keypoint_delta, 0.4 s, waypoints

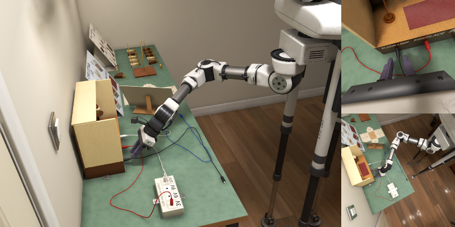R -212 810 1029, -64 76 -12, -19 0 98, 27. Base. Camera 1680, -3 52 86, 100 7 0

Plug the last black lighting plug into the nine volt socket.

R574445454535533541570536541 B500500500
